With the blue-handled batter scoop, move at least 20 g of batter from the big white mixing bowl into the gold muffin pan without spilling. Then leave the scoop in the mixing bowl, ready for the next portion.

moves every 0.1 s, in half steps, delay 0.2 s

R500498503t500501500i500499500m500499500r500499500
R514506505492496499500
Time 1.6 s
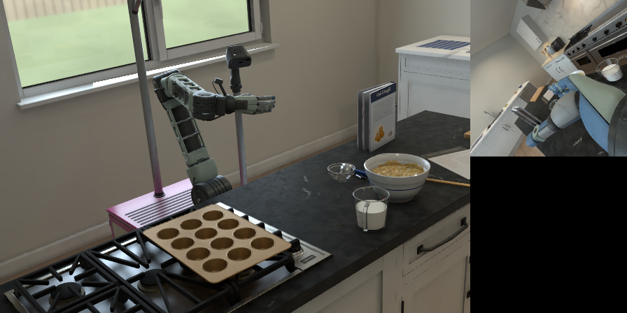C521 R515628738554509584583508445081t513490603i518589604m503590605r489590602l476588586e427628809

R537516510476490498500
R552522513468486497500m500499500r500499500l500499501
R556524515465484496500t500502501i500498501m500497500r500498500l500498501
R555524514465484496500t500501501i500499501m500498500
R556524515466484498500t500502501i500498501m500498500r500498500l500499501
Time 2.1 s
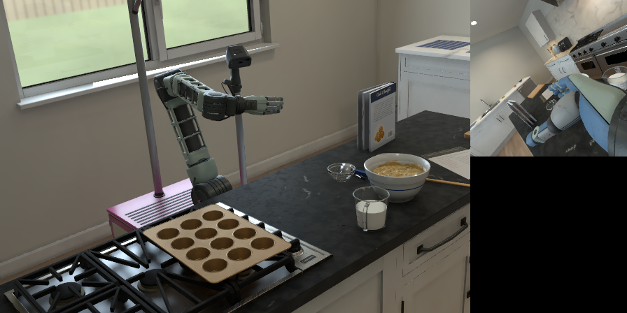C521 R523632740548524585588497452081t513491603i518588604m503588605r489588602l476587586e429627806

R555524517466486498500
R554524515465486496500t500502500i500500499l500501499
R554522515466486495500t500504501i500499500r500499500l500499501
R555524517466484495500t500510502i500497501m500498500r500498500l500499501
R555524517465484496500t500502500i500502499m500499500
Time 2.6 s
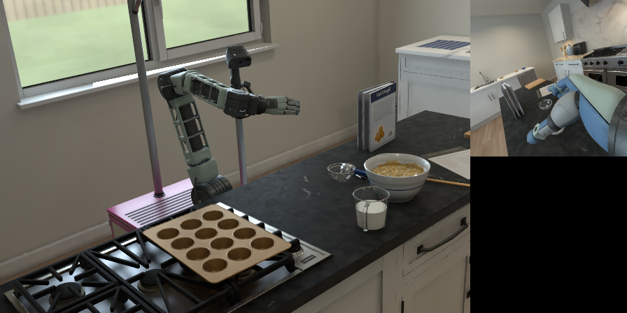C521 R538640743536550579593481469079t513494604i518585606m503586605r490586602l477585587e435624798

R554524515466486498500t500507501i500501500m500498500r500498500l500498501
R555524517466486498500t500497499i500501499m500498500
R555524517466486495500t500503500i500501500r500498500
R553524518466484495500t500512501i500496501m500495501
R550524517466484498500t500499500i500501500m500499500r500498500l500499500
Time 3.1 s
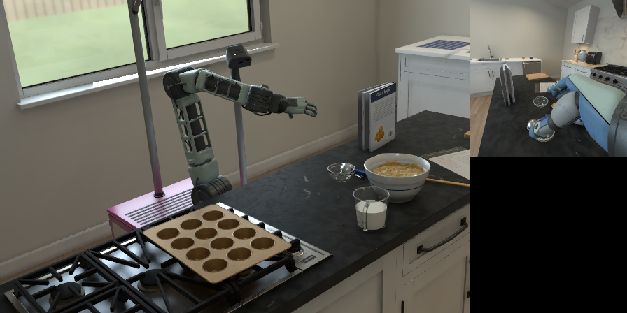C521 R553648747528572564595471491071t513500605i518582606m503584605r490583602l477582589e441622792

R553524518465486496500t500505500i500496500m500498500
R555524517466486495500t500493499i500502499m500499500r500498500
R553526518468486497500t500496499i500500499m500498500
R553526518465484496500m500499500r500498500l499501500
R553524518465484496500t500508500i500497501m500498500l499502499
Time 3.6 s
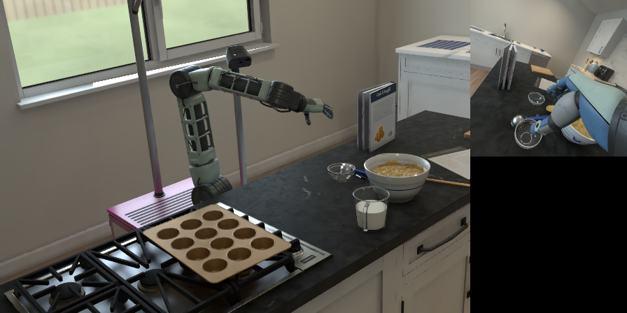C521 R567655750523588542594469515066t513503606i518581606m503580606r490581602l477578590e449620787

R550524517466486495500t500501500i500498500m500498500r500498500l500501500
R552526519466486495500t500502500m500499500
R552526519465486496500t500511500i500493500m500496500r500498500l499500500
R553528518465484496500t500499499i500498499m500498500l500499500
R552526519465484496500t500500499i500501500r500498500
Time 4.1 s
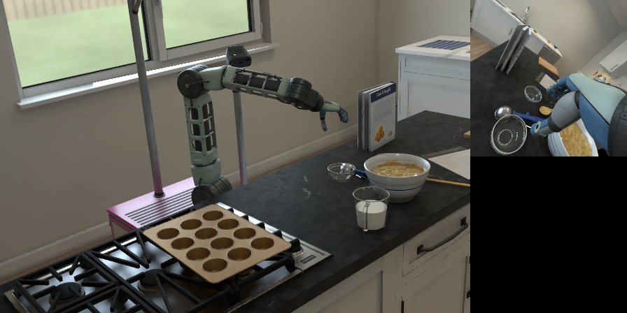C521 R582663754522596514589474538063t513504605i517579606m503578605r490578602l477579590e456620783

R550528517466486498500t500506499i500496500m500496500l500499500
R552526519466486495500t500498500i500501500m500499500l500499501
R552528516466486495500t501500500m500499500r500498500
R548532514468486497500t500495500i500499500m500499500r500498500
R544538509473486498500i500497500m500499500
